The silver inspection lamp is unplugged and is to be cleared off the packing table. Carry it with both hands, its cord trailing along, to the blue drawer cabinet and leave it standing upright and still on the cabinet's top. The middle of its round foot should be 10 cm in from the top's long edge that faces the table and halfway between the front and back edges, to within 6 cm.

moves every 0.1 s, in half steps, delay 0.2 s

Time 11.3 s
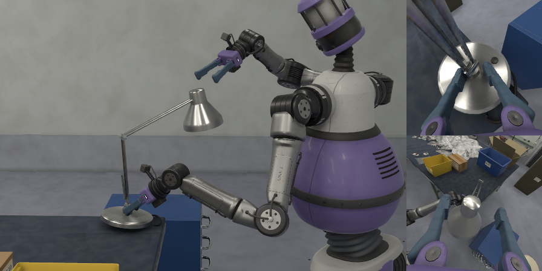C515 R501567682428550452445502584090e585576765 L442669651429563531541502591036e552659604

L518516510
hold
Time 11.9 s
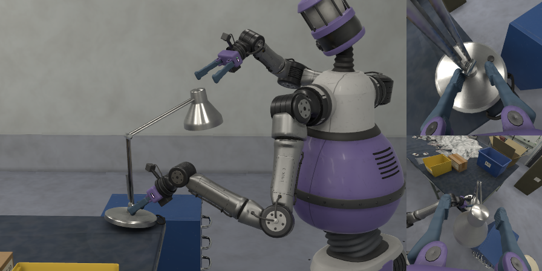C515 R501567682428550452445502584090e585577765 L444670651428563529539502592037e554660605

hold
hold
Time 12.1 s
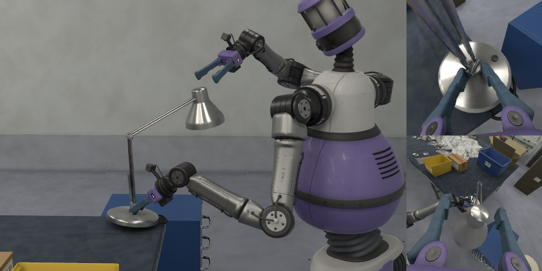C515 R501567682428550452445502584090e585577765 L445670652429564530539501592028e554660605

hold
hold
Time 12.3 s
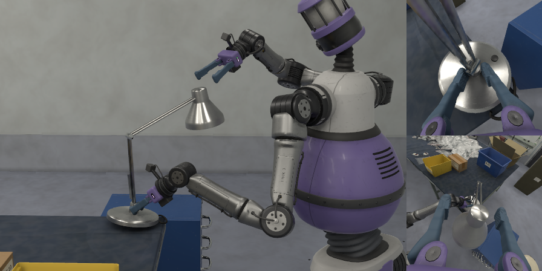C515 R501567682428550452445502584090e585577765 L445670652429564530539501592028e554660605

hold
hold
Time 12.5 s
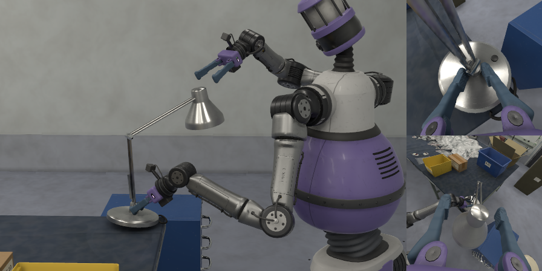C515 R501567682428550452445502584090e585577765 L445670652429564530539501592028e554660605

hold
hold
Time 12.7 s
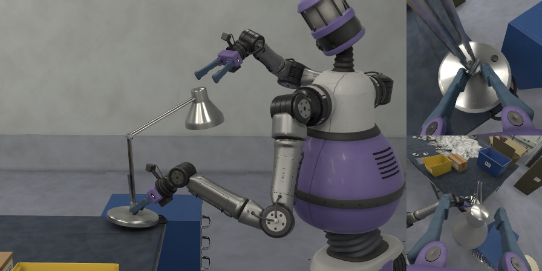C515 R501567682428550452445502584090e585577765 L445670652429564530539501592027e554660605

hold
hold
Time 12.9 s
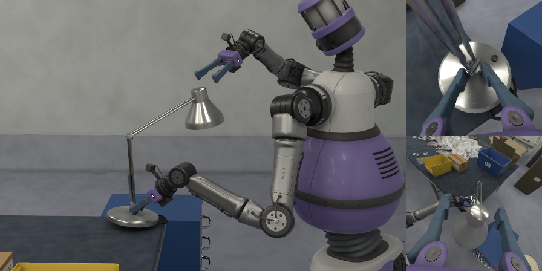C515 R501567682428550452445502584090e585577765 L445670652429564530539501592027e554660605

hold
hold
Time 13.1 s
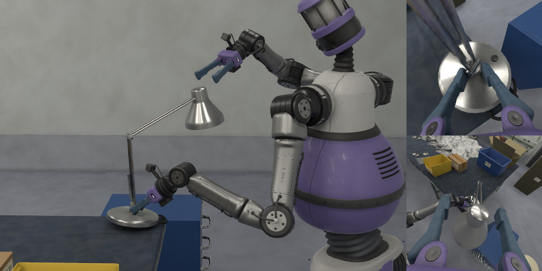C515 R501567682428550452445502584090e585577765 L445670652429564530539501592027e554660605

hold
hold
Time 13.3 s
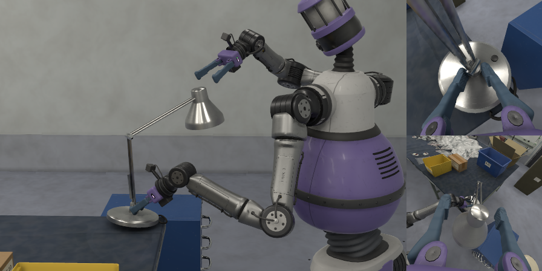C515 R501567682428550452445502584090e585577765 L445670652429564530539501592027e554660605

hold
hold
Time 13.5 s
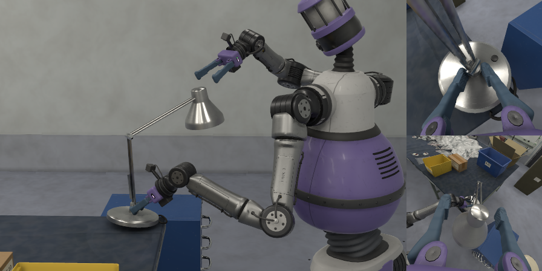C515 R501567682428550452445502584090e585577765 L445670652429564530539501592027e554660605

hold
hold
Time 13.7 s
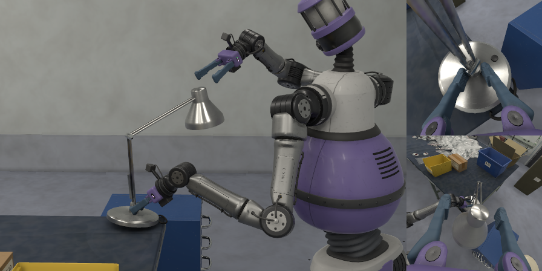C515 R501567682428550452445502584090e585577765 L445670652429564530539501592027e554660605

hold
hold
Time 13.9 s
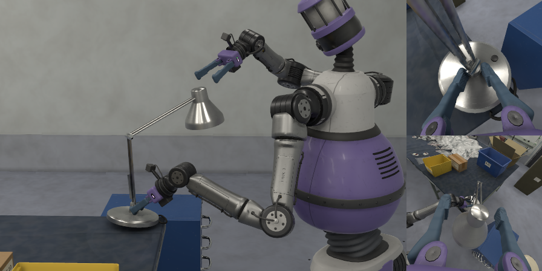C515 R501567682428550452445502584090e585577765 L445670652429564530539501592027e554660605

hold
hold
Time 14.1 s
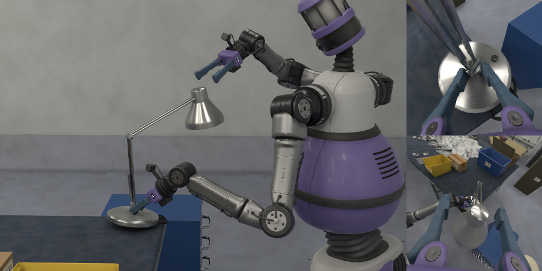C515 R501567682428550452445502584090e585577765 L445670652429564530539501592027e554660605

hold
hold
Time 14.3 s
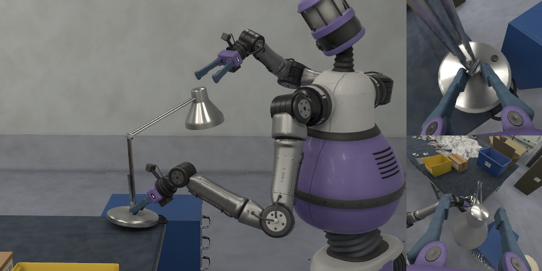C515 R501567682428550452445502584090e585577765 L445670652429564530539501592027e554660605

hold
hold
